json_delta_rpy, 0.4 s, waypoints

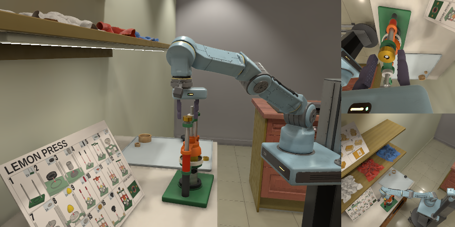R 646 343 303, -1 1 -100, 100 2 -1, 41. Base. Camera 733 1178 495, -6 -97 -22, -100 6 1

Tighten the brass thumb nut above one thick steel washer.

{"arm": {"position": {"x": -7.1, "y": 14.1, "z": 0.2}, "rotation": {"roll": 0.1, "pitch": -0.6, "yaw": 48.9}}, "base": {"forward": -0.4, "left": 0.1, "turn_left": 0.0}}
